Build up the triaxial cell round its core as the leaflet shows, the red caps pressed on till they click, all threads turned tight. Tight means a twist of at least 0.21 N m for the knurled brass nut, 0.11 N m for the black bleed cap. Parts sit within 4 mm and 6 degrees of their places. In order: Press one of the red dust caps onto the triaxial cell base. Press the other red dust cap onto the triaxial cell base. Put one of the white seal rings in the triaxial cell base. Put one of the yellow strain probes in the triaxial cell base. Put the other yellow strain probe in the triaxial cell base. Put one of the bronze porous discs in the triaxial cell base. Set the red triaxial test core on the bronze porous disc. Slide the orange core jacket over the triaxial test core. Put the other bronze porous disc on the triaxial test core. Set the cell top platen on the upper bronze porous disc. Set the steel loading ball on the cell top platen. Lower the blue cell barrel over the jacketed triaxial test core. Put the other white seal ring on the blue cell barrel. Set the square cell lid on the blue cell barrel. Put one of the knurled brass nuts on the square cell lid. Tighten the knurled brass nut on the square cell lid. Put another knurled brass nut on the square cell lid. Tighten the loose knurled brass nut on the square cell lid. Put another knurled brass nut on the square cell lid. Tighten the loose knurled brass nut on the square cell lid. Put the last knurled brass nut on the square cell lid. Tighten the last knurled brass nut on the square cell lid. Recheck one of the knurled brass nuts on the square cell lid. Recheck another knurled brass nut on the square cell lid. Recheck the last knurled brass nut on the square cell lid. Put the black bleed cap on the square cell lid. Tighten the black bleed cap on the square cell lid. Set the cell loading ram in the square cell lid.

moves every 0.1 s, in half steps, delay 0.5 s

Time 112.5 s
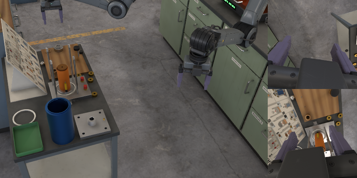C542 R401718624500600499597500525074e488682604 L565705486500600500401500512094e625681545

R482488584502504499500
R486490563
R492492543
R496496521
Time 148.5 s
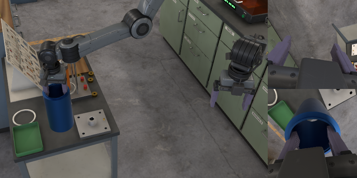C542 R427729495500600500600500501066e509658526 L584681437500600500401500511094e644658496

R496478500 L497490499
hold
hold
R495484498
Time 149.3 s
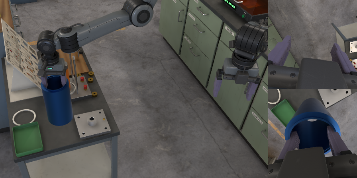C542 R427719495500600500600500501066e509647526 L584672437500600500401500511094e644647496

R486440539
R485428561501500502500
R488424575
R491424580
R492424582
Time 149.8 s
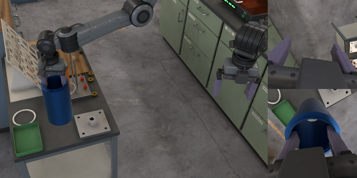C542 R427719495500600500600500501066e509647526 L584671436500600500401500511094e644647496

R489422581
R489422581
R489422581
R488424584
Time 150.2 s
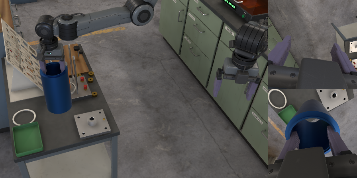C542 R425706509500600500600500501066e511650536 L584671437500600500401500512094e644647496

R486430589
R484442594
R483462598
R482478599
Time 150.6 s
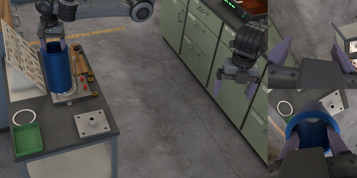C542 R424691527501600500600499501066e510650545 L584671436500600500401500511094e644647496

R481488597
R481490587499500503504
R485490567
R489488546
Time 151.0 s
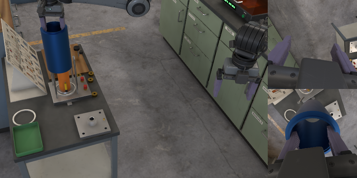C542 R422681544500600500600500501066e508649551 L584671436500600500401500511094e644647496

R492488523
hold
hold
hold
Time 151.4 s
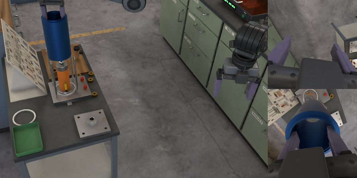C542 R418681566499600500600501501066e505647557 L584671436500600500401500512094e644647496

hold
R496488502 L496502502
R496498502e497510497 L498512501e500512500
R496512502e497524497 L498526501e500526500
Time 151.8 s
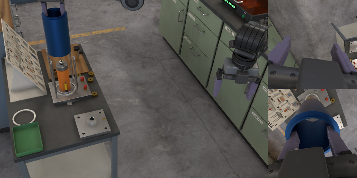C542 R418681570499600500600501501066e504646558 L584671436500600500401500511094e644647496

R498524501e496534500 L498536501e500536500
R496532500e498538501 L496544500e501540502
R496536500e498538501 L496548500e501542502
R496530500e498538501 L496544502e501540502
R496524502e496536502 L498540501e500540500
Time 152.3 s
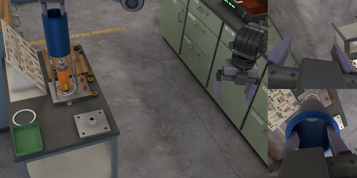C542 R418683571499600500600501501066e504647557 L584673436500600500401500511094e644648496

R494522502e496538502 L496538500e500540500
R496524502e496538502 L496538500e500540500
R496526500e496538502 L496540502e500540500
R496526500e496538502 L498540501e500540500
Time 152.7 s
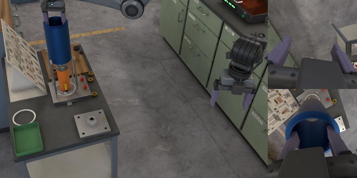C542 R418694571499600500600501501066e505656557 L584683436500600500401500511094e644656497

R496524500e496538502 L498538501e500540500
R496524500e496538502 L496538500e500540500
R496526502e496538502 L496540500e500540500
R496526502e496538502 L496538500e500540500
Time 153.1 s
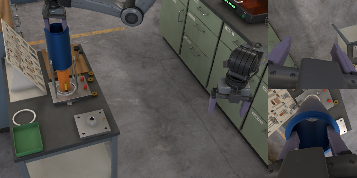C542 R418702571499600500600501501066e505664557 L584692436500600500401500511094e644665497

R496524502e496538502 L496536502e499540498
R496516500e495536504 L496528502e498538496
R496502500500500500500e495524504 L496516500e498526496
L496506500
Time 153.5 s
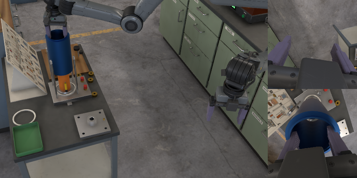C542 R418712571499600500600501501066e505676557 L584702436500600500401500511094e644676497

hold
hold
hold
hold
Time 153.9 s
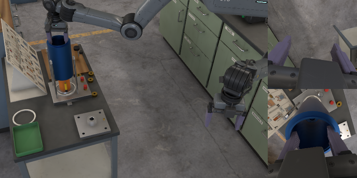C542 R418719571500600500600500501066e504683557 L585709437500600500401500511094e644684496

hold
R496504502502500499511
R496520502
R498526501
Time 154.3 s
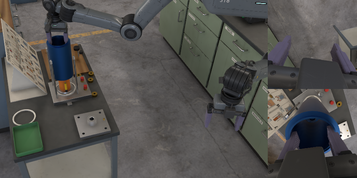C542 R418718571500600500600500501066e504683557 L585709436500600500401500511094e644684496

R496522500
R496520500
R496522502
R496530502
R496534500
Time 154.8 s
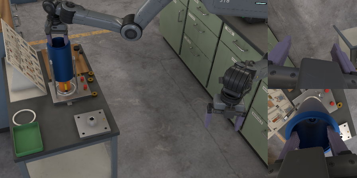C542 R418723571500600501600500501066e505684557 L584709436500600500401500511094e644684496

R496532500
R496526502
R496516502
R496508500500500500504
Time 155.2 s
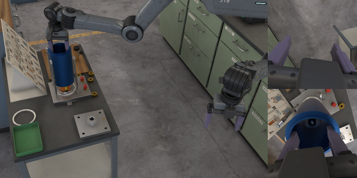C542 R418732571500600500600500501066e506685555 L584709436500600500401500511094e644684496

R494506501
R494504501
R496498502
hold
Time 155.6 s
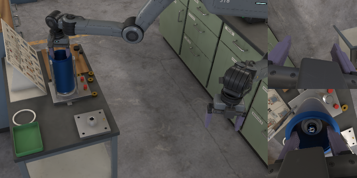C542 R418741571500600500600500501066e506685554 L585709436500600500401500511094e644684496

hold
hold
hold
R498498501500500500490
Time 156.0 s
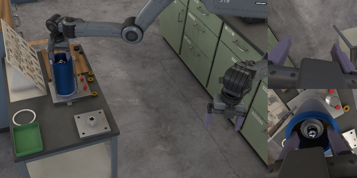C542 R417744571500600500600500501066e506684553 L584709436500600500401500511094e644684496

R498498501500500500490
R498498501500500500490
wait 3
R504490498
R499462494
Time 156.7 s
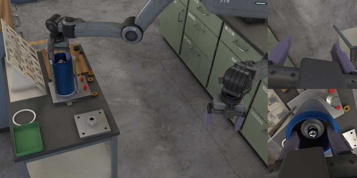C542 R417744571500600500600500501066e505685553 L584709436500600500401500511094e644684496

R487442475
R475438446500500500503
R463438424500498500488
R461442414497492499500
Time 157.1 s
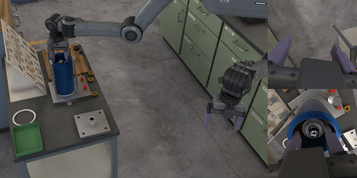C542 R417744571500600501600500501056e505685554 L584709436500600500401500511094e644684496

R460448413497484499468
R461452410500476500500
R464454407500472500500
R465456404500470500500
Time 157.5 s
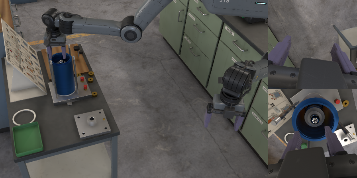C542 R413731562500600501600500502056e502682552 L584709437500600500401500511094e644684496

R467458403500472500500
R467458403498478501500
R469460407498486501500
R471462412
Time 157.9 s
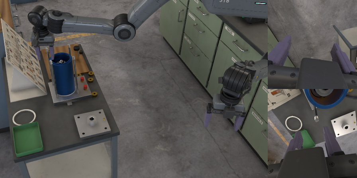C542 R406721545500600500599500513042e495678547 L584709437500600500401500511094e644684496

R475468426
R482478447
R491488469
R497494488
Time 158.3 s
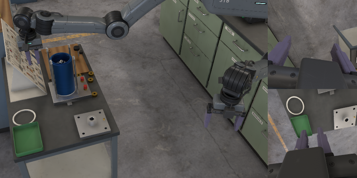C542 R399712524500600501594500533024e487669537 L584709437500600500401500511094e644684496

hold
hold
hold
B496498500
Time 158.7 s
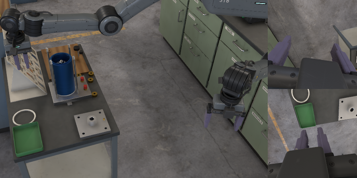C542 R393704507500600500594500535024e480658528 L584709436500600500401500511094e644684496

B485492500
B471484500
B462479500
B461479500
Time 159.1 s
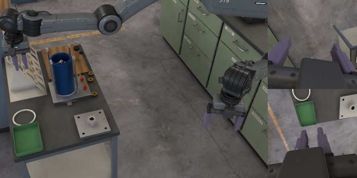C542 R393704506500600500594500535024e480658528 L584709436500600500401500511094e644684496

R499500498 B468483500
B482490500
hold
hold
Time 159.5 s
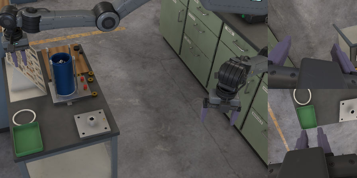C542 R389704515500600500594500535024e477658535 L581709445500600500401500511094e641684503

hold
hold
hold
hold
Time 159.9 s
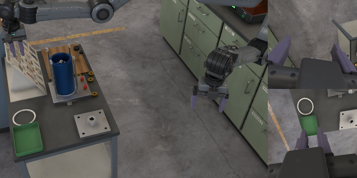C542 R384704528500600500594500535024e471658549 L575709458500600500401500512094e636684518

hold
hold
R500502500 L500502500
R500508500e500508500 L500508500e500508500
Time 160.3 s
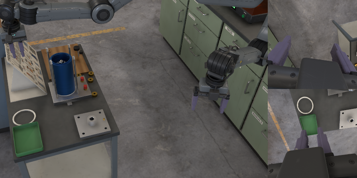C542 R384704527500600500594500535024e472658549 L576709457500600500401500512094e636684517

R500516500e500516500 L500516500e500516500
R500524500e500524500 L500524500e500524500
R500530500e500532500 L500530500e500532500
R500538500e500540500 L500538500e500538500
R500544500e500542500 L500544500e501542502
R500552500e502542499 L500550500e502544504
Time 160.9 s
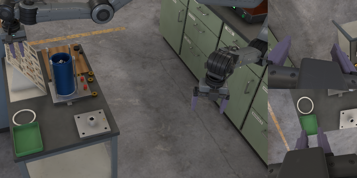C542 R384705527500600500594500535024e472658549 L576710457500600500401500512094e636685517

R500548500e502542499 L500548500e501542502
R502542499e500540500 L500542500e502540499
R500538500e500540500 L500538500e502540499
R500540500e500540500 L500540500e500540500
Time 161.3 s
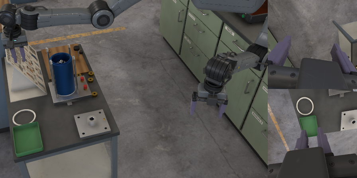C542 R384713527500600500594500535024e472668549 L576718457500600500401500512094e636694518

R500540500e500540500 L500542500e501540502
R500538500e500540500 L500538500e500540500
R500540500e500540500 L500540500e500540500
R500540500e500540500 L500538500e500540500
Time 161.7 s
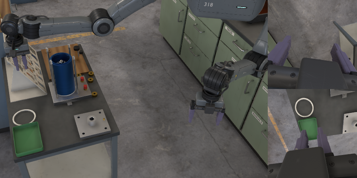C542 R384723527500600500594500535024e472677549 L575728457500600500401500511094e636703518

R500538500e500540500 L500538500e500540500
R500540500e500540500 L500540500e500540500
R500540500e500540500 L500540500e500540500
R500538500e500540500 L500538500e500540500
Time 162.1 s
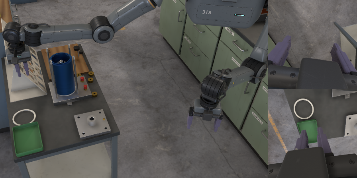C542 R384732527500600500594500535024e472686549 L576737457500600500401500511094e636712518

R500540500e500540500 L500540500e500540500
R500540500e500540500 L500540500e500540500
R500542500e500540500 L500542500e500540500
R500540500e500540500 L500540500e500540500
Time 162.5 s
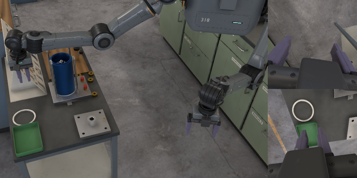C542 R384741527500600500594500535024e472695549 L576746457500600500401500511094e636721518

R500540500e500540500 L500540500e500540500
R500540500e500540500 L500540500e500540500
R500540500e500540500 L500540500e500540500
R500538500e500540500 L500538500e500540500
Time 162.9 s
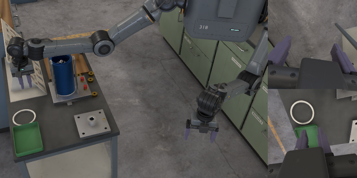C542 R384749527500600500594500535024e472701549 L576754457500600500401500512094e636728518

R500536500e500540500 L500536500e500540500
R500540500e500540500 L500540500e500540500
R500540500e500540500 L500540500e500540500
R500542500e500540500 L500542500e500540500
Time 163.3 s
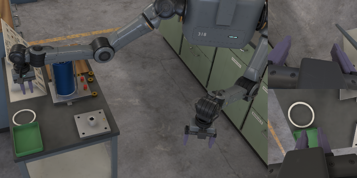C542 R384759527500600500594500535024e472712549 L576764457500600500401500512094e636739518

R500540500e500540500 L500540500e500540500
R500536500e500540500 L500536500e499540498
R500530500e498540501 L500530500e498540496
R500524500e498532501 L500522500e498532496
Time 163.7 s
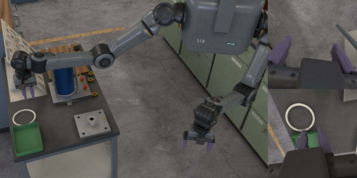C542 R384768527500600500594500535024e472721549 L576773457500600500401500511094e636748518

R500514500e500520500 L500514500e499520498
R500506500 L500508500
hold
L500502500
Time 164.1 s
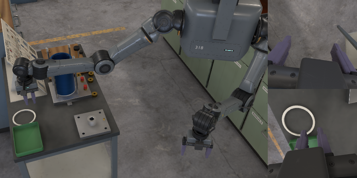C542 R384776527500600500594500535024e472730549 L576781457500600500401500511094e636757517

R500502500
hold
R500502500
R500520500
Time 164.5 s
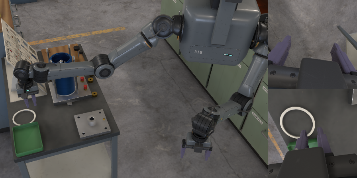C542 R384779527500600500594500535024e472733549 L576784457500600500401500511094e636759517

R502542499
R506556498
R506562498
R502554499
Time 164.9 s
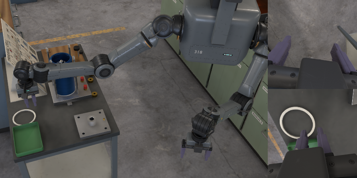C542 R384779527500600500594500535024e472733549 L576784457500600500401500511094e636759517

R500540500
R503528501
R508518503
R516510506
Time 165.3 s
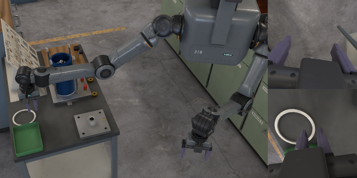C542 R385789526500600500594500535024e472734548 L576784457500600500401500511094e636759517

R523504508
R531500511
R536500513
R539502514
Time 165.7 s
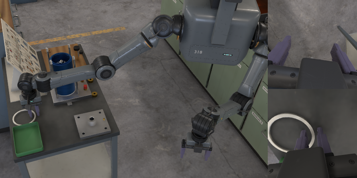C542 R386797527500600500594500535024e474735548 L576784457500600500401500512094e636759517

R539502514
R539502514
R539500514
R536500513
